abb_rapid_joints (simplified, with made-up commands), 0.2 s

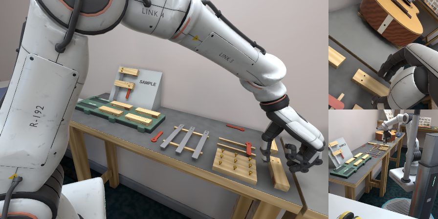R joints -2 18 94 -49 54 50, 711 -49 60, -1 1 -100, 74 -67 -1, 49, tips 21 31 177, 33 102 178, 9 102 178, -14 57 94, -30 56 84. Torso joints 388. Base. Camera 216 -267 392, 35 84 -42, 93 -36 6
MoveAbsJ [-2.4,17.7,94.5,-49.4,53.7,50.4], v10, fine, tool0;
g_MoveTo 49.5;
Set_thumb [21.4,31.2,176.7];
Set_index [33.4,101.8,178.3];
Set_middle [9.1,102.1,178.3];
Set_ring [-14.2,57.1,93.9];
Set_little [-30.3,55.5,84.3];
Set_torso [387.8];
Set_base [0.0,0.0,0.0];

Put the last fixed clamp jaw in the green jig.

MoveAbsJ [-2.2,18.9,93.6,-51.1,53.7,52.7], v60, fine, tool0;
g_MoveTo 48.9;
Set_thumb [21.5,31.2,176.7];
Set_index [33.4,101.7,178.4];
Set_ring [-14.3,57.8,93.1];
Set_little [-30.0,55.2,83.8];
Set_base [0.0,-0.2,0.0];
